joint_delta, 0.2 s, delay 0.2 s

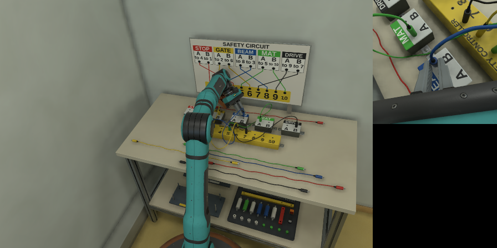R joints -9 22 85 -33 97 -53, 800 -8 79, -27 -58 -76, -91 42 0, 13. Base. Camera -440 -353 1150, 66 38 -66, 39 -91 -14

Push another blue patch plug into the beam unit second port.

R500503510501488508488 B500500500
